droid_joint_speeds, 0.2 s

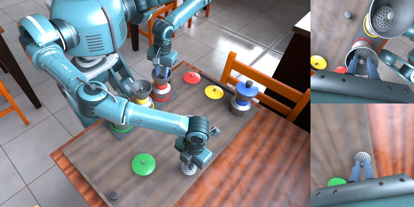R joints 86 4 -99 39 -86 81 -55, 615 -78 60, 1 0 -100, 100 0 1, 11. L joints 112 39 -110 136 -82 74 18, 291 119 139, 0 0 -100, -96 -26 1, 26. Torso joints 334. Base. Camera 785 -415 793, -46 46 -76, 71 70 0

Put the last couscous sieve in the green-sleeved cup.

[0.29, 0.55, 0.02, 1.21, 0.01, 0.13, 0.64, 1.00, 0.08, 0.01, 0.00, 0.00, 0.08, 0.00, -0.03, 0.76, 0.002, 0.000, 0.000, 0.00]
